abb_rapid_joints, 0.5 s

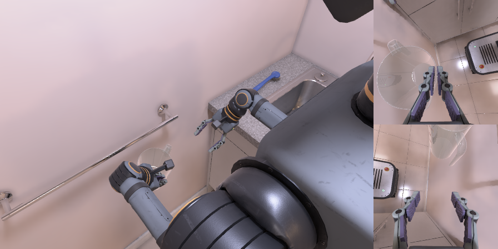R joints -5 8 99 39 -76 -99, 464 -142 53, 28 50 -82, 94 4 34, 70. L joints -5 -4 99 27 -85 72, 436 78 47, 16 -52 -84, -93 20 -30, 5. Torso joints 931. Camera 33 291 826, 52 -42 -75, -63 -77 -1
T_ROB_R: MoveAbsJ [-4.9,8.1,99.0,38.5,-76.5,-99.0], vmax, fine, tool0;
T_ROB_R: g_MoveTo 70.0;
T_ROB_L: MoveAbsJ [-5.1,-4.3,99.4,27.2,-84.6,72.4], vmax, fine, tool0;
T_ROB_L: g_MoveTo 4.9;
Set_torso [931.3];

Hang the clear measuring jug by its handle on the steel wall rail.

T_ROB_R: MoveAbsJ [-6.8,14.6,99.6,44.9,-74.8,-98.8], vmax, fine, tool0;
T_ROB_L: MoveAbsJ [-12.5,-3.6,120.6,24.8,-91.2,100.9], vmax, fine, tool0;
T_ROB_L: g_MoveTo 0.3;
